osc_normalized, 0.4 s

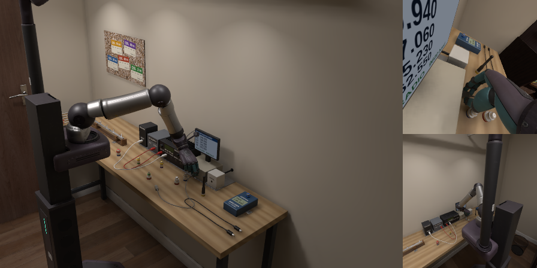R 542 -208 46, 12 -8 -99, -22 -97 5, 9, tips 14 34 124, 26 59 127, 7 59 125, -10 43 56, -22 42 51. Base. Camera -537 -1418 969, 62 67 -40, 74 -67 4

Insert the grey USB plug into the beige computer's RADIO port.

[0.000, 0.000, 0.000, 0.000, 0.000, 0.000, 0.86, -0.016, -0.202, 0.081, 0.022, 0.146, 0.039, 0.001, 0.122, 0.038, 0.002, -0.003, 0.033, 0.004, -0.020, 0.032, 0.000, 0.000, 0.000]
